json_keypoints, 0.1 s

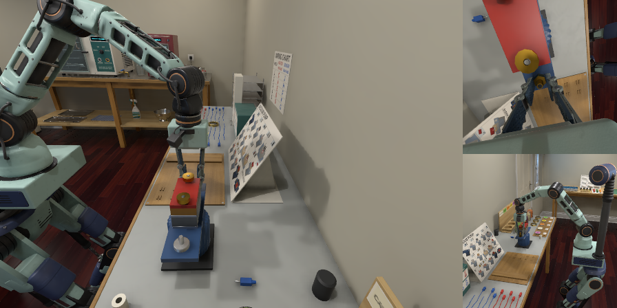R 553 -84 148, 0 0 -100, -100 1 0, 28. Base. Camera 631 -600 514, 6 88 -47, 100 -5 3
{"arm": {"points": [553.0, -83.8, 268.1, 577.0, -84.3, 148.1, 528.7, -83.9, 148.1]}, "base": [0.0, 0.0, 0.000]}

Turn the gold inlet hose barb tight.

{"arm": {"points": [553.4, -82.9, 270.2, 571.5, -88.7, 150.1, 534.0, -79.4, 150.3]}, "base": [0.1, 0.2, 0.000]}
